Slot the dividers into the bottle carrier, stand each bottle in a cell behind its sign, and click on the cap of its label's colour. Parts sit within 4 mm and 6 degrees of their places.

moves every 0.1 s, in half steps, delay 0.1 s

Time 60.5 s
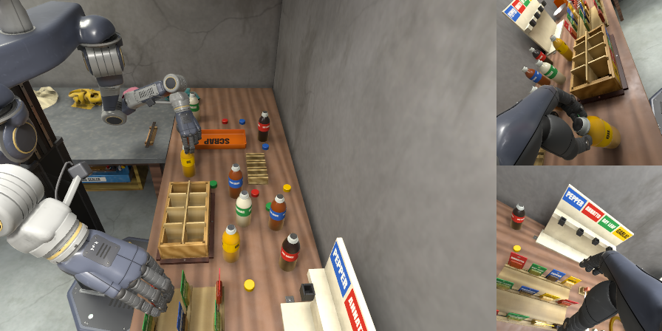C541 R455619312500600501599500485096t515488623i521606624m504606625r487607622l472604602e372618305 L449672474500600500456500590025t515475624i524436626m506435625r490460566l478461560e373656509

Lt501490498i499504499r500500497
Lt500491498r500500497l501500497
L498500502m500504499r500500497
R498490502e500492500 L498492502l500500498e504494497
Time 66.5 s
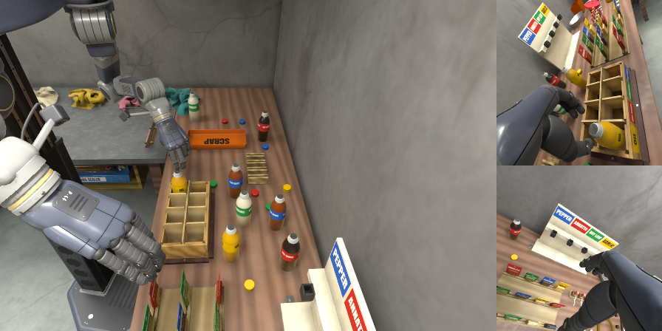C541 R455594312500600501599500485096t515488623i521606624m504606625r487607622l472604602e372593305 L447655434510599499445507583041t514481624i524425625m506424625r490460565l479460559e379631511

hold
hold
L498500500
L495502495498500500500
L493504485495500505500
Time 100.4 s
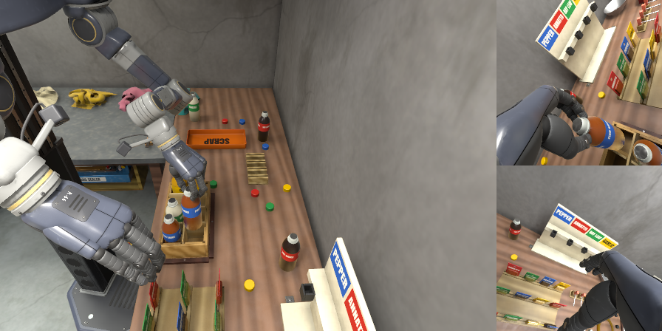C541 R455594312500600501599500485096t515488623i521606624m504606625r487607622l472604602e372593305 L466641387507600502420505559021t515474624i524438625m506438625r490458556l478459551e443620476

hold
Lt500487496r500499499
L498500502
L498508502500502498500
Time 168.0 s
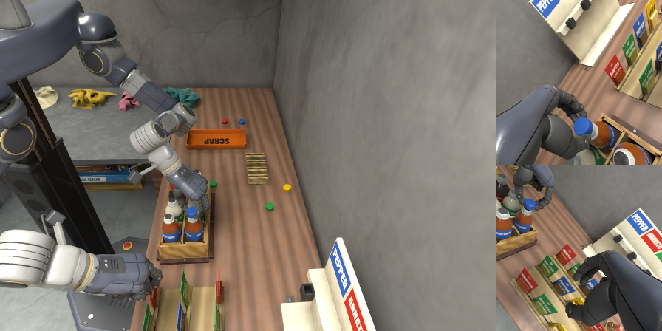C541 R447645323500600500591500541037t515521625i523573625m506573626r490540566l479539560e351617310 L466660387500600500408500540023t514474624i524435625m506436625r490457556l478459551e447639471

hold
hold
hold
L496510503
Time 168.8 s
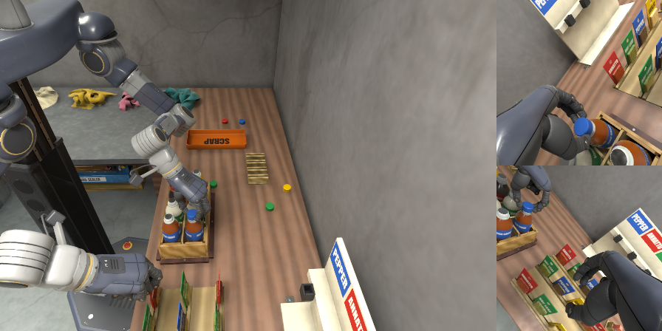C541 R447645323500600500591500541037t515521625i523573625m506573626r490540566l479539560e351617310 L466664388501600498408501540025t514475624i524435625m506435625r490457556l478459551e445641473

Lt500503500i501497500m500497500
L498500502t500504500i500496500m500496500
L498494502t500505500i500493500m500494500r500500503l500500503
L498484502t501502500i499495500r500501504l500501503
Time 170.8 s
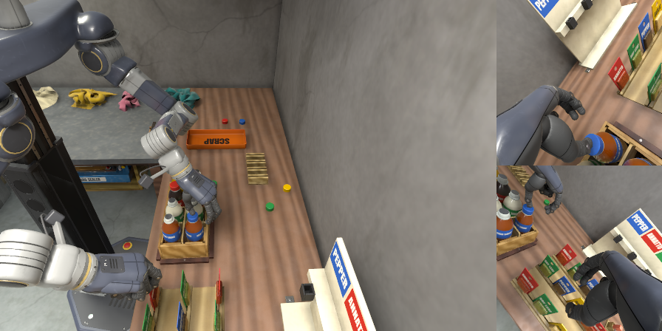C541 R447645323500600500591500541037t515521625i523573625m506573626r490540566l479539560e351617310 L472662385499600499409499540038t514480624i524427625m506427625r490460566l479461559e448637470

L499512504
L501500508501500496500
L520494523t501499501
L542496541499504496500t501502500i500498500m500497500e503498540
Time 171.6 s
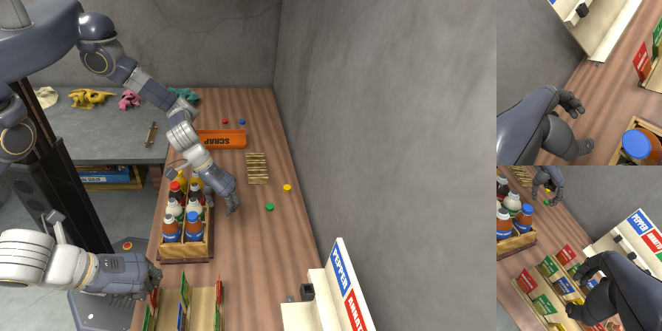C541 R447645323500600500591500541037t515521625i523573625m506573626r490540566l479539560e351617310 L487666397500600500410500544042t516481625i524425625m506425625r490460566l479461559e447638481

L570550560500506500500
L568550561498506498500
L568550561498506498500e492500534
L569552562500506500500
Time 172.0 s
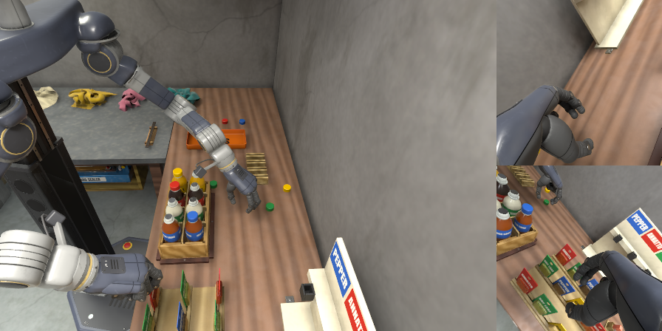C541 R447645323500600500591500541037t515521625i523573625m506573626r490540566l479539560e351617310 L503678410500600500413500548042t515482624i524424625m506425625r490460566l479461559e443641490

L571550562500506500500
L570548560500506498500
L566546557500506498500
L559544552500506498500
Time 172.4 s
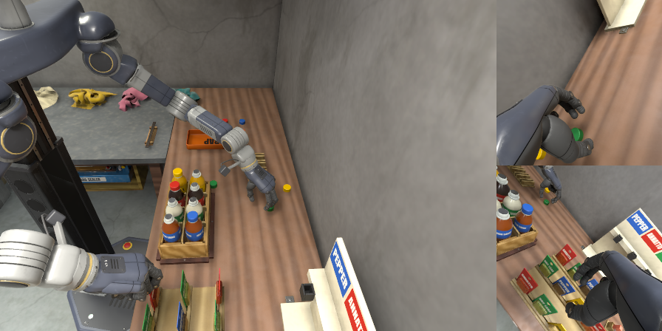C541 R447645323500600500591500541037t515521625i523573625m506573626r490540566l479539560e351617310 L519689423500600500415500553042t515482624i524424625m506425625r490460566l479461559e444640495

L544532541
L527520527500502500500
L512508512500502500500
L503502504
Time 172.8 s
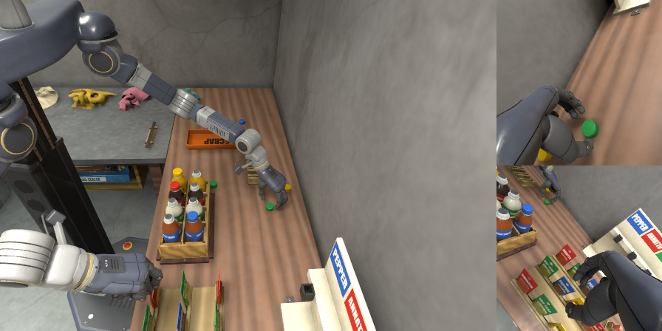C541 R447645323500600500591500541037t515521625i523573625m506573626r490540566l479539560e351617310 L528696430500600500417499555042t515482624i524424625m506425625r490460566l479461559e446638494

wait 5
L498498500
hold
hold
hold
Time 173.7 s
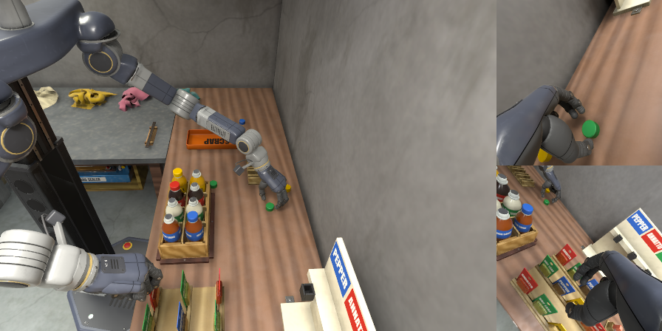C541 R447645323500600500591500541037t515521625i523573625m506573626r490540566l479539560e351617310 L528696430500600500417500555042t515482624i524424625m506425625r490460566l479461559e446637494

L496512503
L496526503t500496500i500504500m500504500
L498530502i500505500
L498526502t500496500i500505500m500505500e503498493
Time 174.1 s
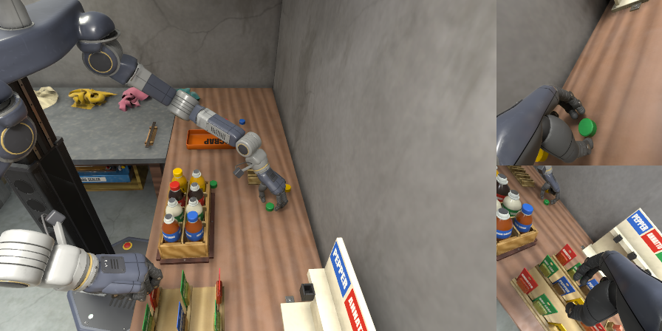C541 R447645323500600500591500541037t515521625i523573625m506573626r490540566l479539560e351617310 L528700430500600500417500555038t515480624i524426625m506427625r490460566l479461559e446638493

Lt500497500i500505500m500505500
L498504502t500497500i500505500m500505500
Lt500497500i500505500m500505500
Lt500497500i500505500m500505500
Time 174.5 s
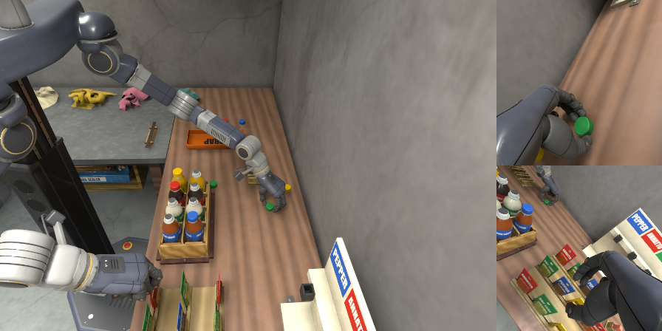C541 R447645323500600500591500541037t515521625i523573625m506573626r490540566l479539560e351616310 L528702430500600500417500555028t515476624i524432626m506433625r490460566l479461559e446638493

Lt500496500i500506500m500505500
Lt500501500i500502500m501500500
Lt500495499i499503499m500501499r500500499
Lt501488497i499505498m500504498r500500497l500500497
L496498501t501485497i499507498m500506498
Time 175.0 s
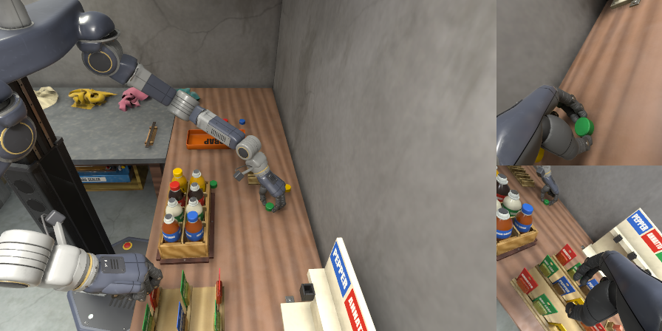C541 R447645323500600500591500541037t515521625i523573625m506573626r490540566l479539560e351617310 L528702430500600500417500555026t515476624i524435626m506436625r490460566l479461559e446638493

L492486499m500506498r500500497l501500497
L487470496500502500500i499509498m500507498r500500497l501499498
L467454488500504500500t501487497l501499498
L445442480500504500500r500500497l500500498
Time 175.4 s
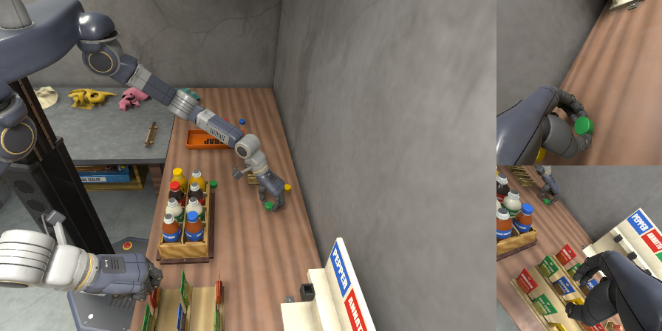C541 R447645323500600500591500541037t515521625i523573625m506573626r490540566l479539560e351617310 L527699429500600500417500556023t515474624i524435626m506436625r490460562l479460556e445638494

L430438472500506500500
L421438470500506500500t501486496r500499497l500500498
L419440468500506500500e485510515
L418440466500506500500e492504510
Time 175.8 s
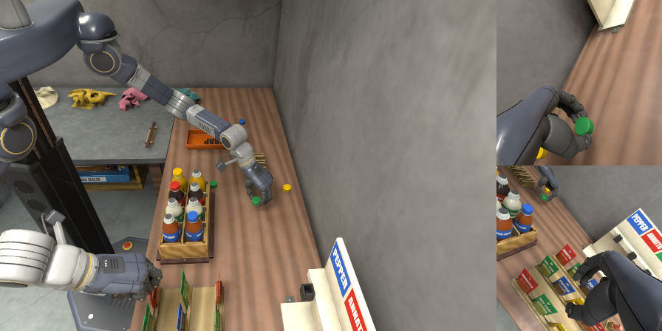C541 R447645323500600500591500541037t515521625i523573625m506573626r490540566l479539560e351616310 L512687424501600500419500559023t515474624i524435626m506436625r490460559l479460553e440641499

L418442466500508502500r500499498l500499499
L418442466500508502500
L418442466500506502500
L416442467500506500500r500499499l500499499
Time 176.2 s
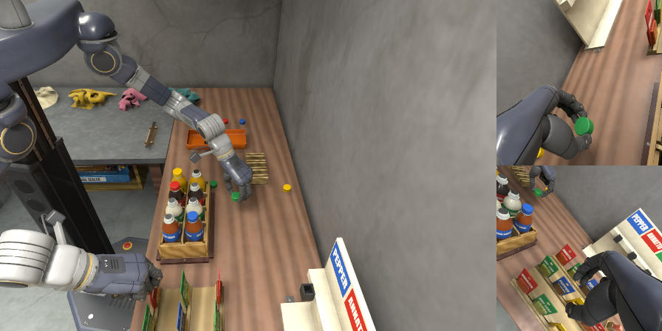C541 R447645323500600500591500541037t515521625i523573625m506573626r490540566l479539560e351616310 L495674416501600500422500563023t515474624i524435626m506436625r490458557l478459552e438643500

L416444467500506500500e514494485
L416448467500506502500e521490480
L418458466500508502500e520492474
L425470469e513496471
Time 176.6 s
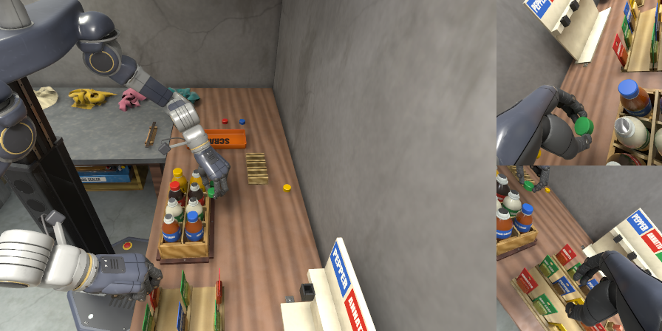C541 R447645323500600500591500541037t515521625i523573625m506573626r490540566l479539560e351617310 L477661408501600500425500566023t515474624i524435626m506436625r490457556l478458551e441642496

L445492478500504500500e503502481
L468512490
L487512498
L496504501
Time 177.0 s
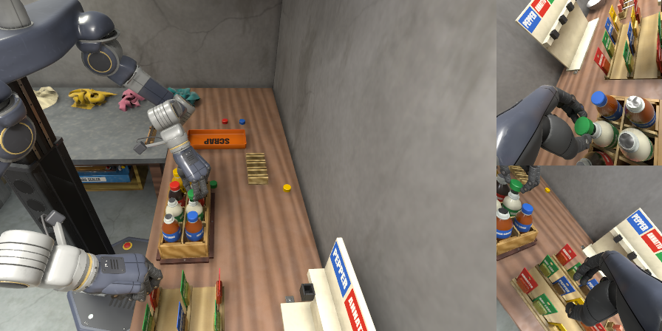C541 R447645323500600500591500541037t515521625i523573625m506573626r490540566l479539560e351616310 L465659403501600500427500569023t515474624i524435626m506436625r490457556l478458551e441642492

hold
hold
L500510502496502503500
L501522504t501490498i499506498m500505498
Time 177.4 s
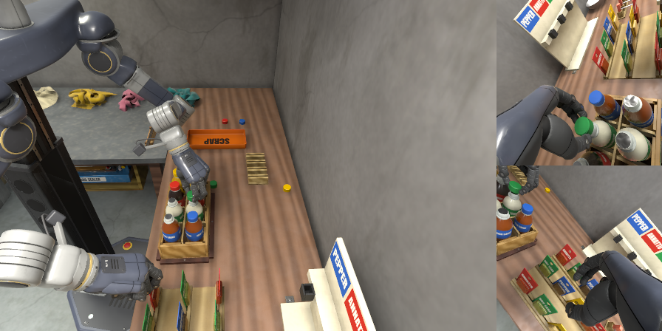C541 R447645323500600500591500541037t515521625i523573625m506573626r490540566l479539560e351616310 L464660403500600500427500569023t515474624i524435626m506436625r490457556l478458551e441643492

L501526504498500500500t500496499i500502499m500502499
L498524502t500501500i500499500m500499500
L498514502t500502500i500498500m500498500
L498504502t500503500i500497500m500497500
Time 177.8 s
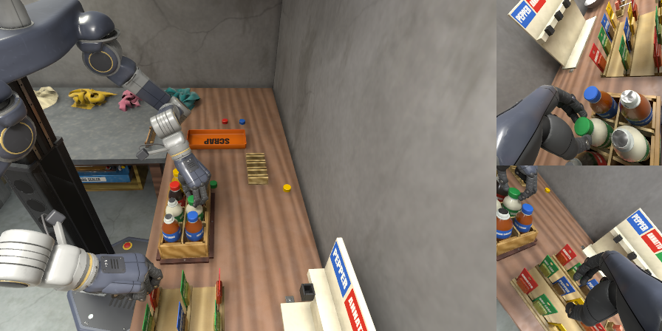C541 R447645323500600500591500541037t515521625i523573625m506573626r490540566l479539560e351616310 L465665403499600498428501569026t515476624i524434626m506436625r490457556l478458551e437646494

L498500502t500504500i500496500m500495500
L498494502t500505500i500493500m500493500r500500503l501502503
L498484502t500501500r500501503l500501503
L498478502i499497500r500502507l501502506
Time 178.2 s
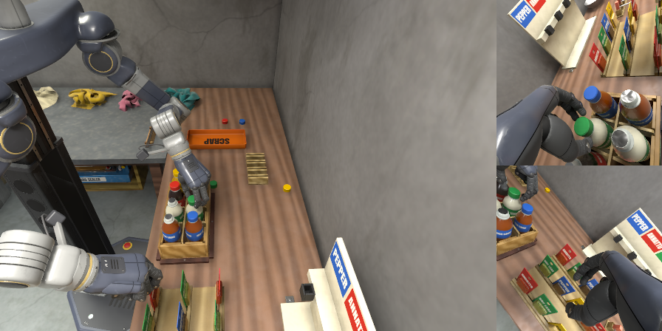C541 R447645323500600500591500541037t515521625i523573625m506573626r490540566l479539560e351616310 L465665403499600499428500569037t515480624i524428626m507429625r490458557l478459552e437646494

L500476500t500499500r500501504l500501504
L505478495l500500503
L512486488r500500502l500500502
L517494483502500500500l501501502
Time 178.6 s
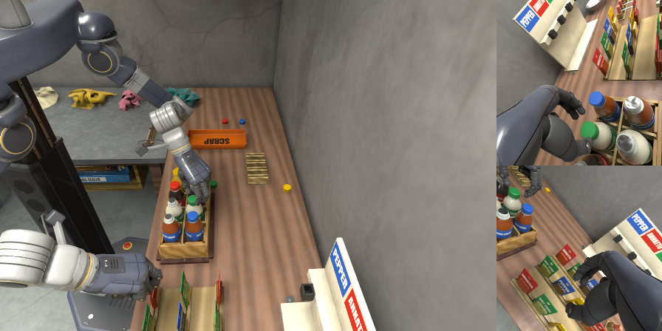C541 R447645323500600500591500541037t515521625i523573625m506573626r490540566l479539560e351616310 L466660402499600499428501569038t515479624i523426626m507427625r490459562l478460557e440644492

L517502483r500500502l501500501
L512508488502500498500r500500502l500500501
L505512495l500500501
L500516500r500501501
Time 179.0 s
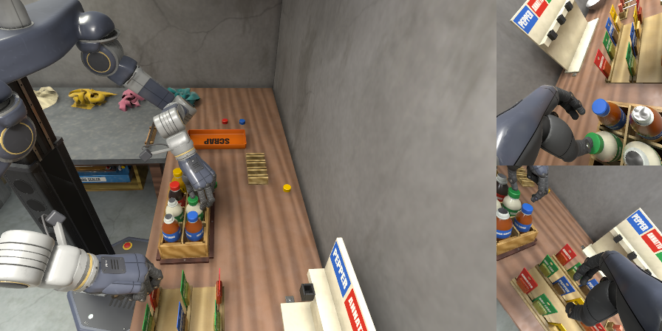C541 R447645323500600500591500541037t515521625i523573625m506573626r490540566l479539560e351616310 L469661398500600500428500569038t515480624i523426626m507427625r490459565l479461559e443641489

L499524504
L499530504e492508510
L500530502e492508510
Lt501499501
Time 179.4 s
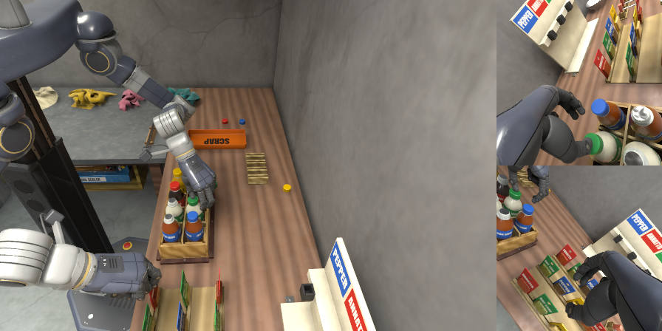C541 R446645323500600500591500541037t515521625i523573625m506573626r490540566l479539560e351616310 L469662398500600500428500569038t514480623i523426626m507427625r490460566l479461560e443641489

hold
Lt501498502
L499526504
L499512504t502497502
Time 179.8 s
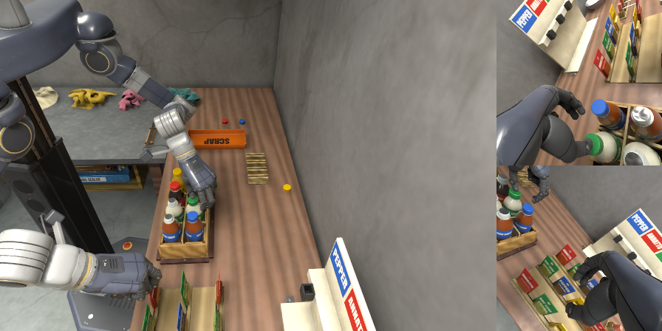C541 R447645323500600500591500541037t515521625i523573625m506573626r490540566l479539560e351617310 L469662398499600500428499569039t514481624i523426626m507427625r490460566l479461560e444641488

L501496508
L511476526498496498500
L521462549497490496500t501501500i500499500m500498500
L530482574497488496500t500504499i500498500m500497500
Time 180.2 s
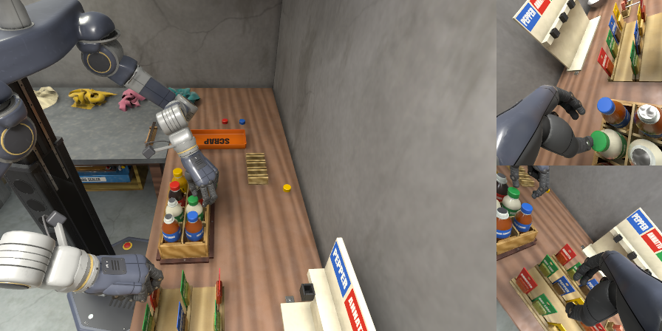C541 R447645323500600500591500541037t515521625i523573625m506573626r490540566l479539560e351617310 L471658401499600501426499567036t516478626i523426626m507427625r490460566l479461560e444640489

L537514589498488498500t499504499e459518563
L536534595500488500500
L528542596500488500500
L514544597500488500500
